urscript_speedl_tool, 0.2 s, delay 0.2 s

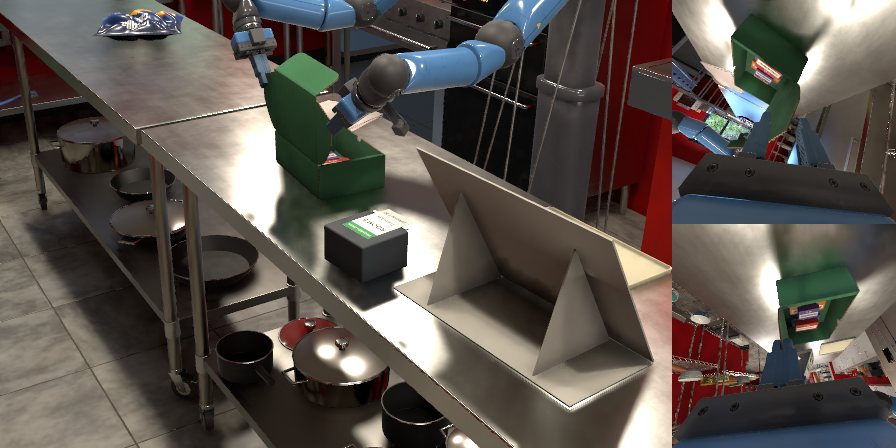R -167 641 2050, 31 75 -59, 89 -2 45, 2. L 10 624 1719, -37 64 67, -71 27 -65, 37. Base. Camera 1801, 0 44 90, 100 0 0

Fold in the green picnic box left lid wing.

speedl(in_tool([0.000, 0.000, 0.000, 0.00, 0.00, 0.00]), a=5) # right
rq_move(255) # right
speedl(in_tool([0.006, 0.007, 0.003, 0.01, 0.13, 0.32]), a=5) # left
rq_move(155) # left
set_base([0.000, 0.000, 0.00])
